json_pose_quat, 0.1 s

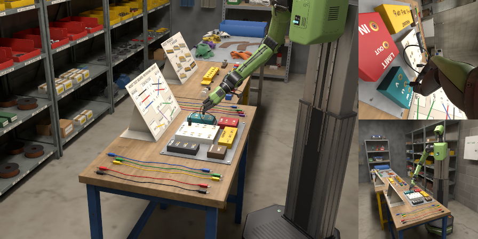R 332 -389 879, 48 -49 -73, 76 65 6, 2, tips 14 34 124, 16 57 126, 7 45 62, -10 43 56. Base. Camera 1397 1280 1676, -44 -80 -40, -88 48 1
{"arm": {"position": [0.332, -0.389, 0.879], "rotation": [0.343, 0.400, 0.840, -0.126], "gripper": 0.002, "thumb": [0.014, 0.034, 0.124], "index": [0.016, 0.057, 0.126], "middle": [0.007, 0.045, 0.062], "ring": [-0.010, 0.043, 0.056]}, "base": [0.000, 0.000, 0.000]}

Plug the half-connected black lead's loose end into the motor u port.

{"arm": {"position": [0.333, -0.390, 0.877], "rotation": [0.343, 0.404, 0.839, -0.128], "gripper": 0.000, "thumb": [0.015, 0.046, 0.121], "index": [0.018, 0.045, 0.122], "middle": [0.007, 0.045, 0.063]}}
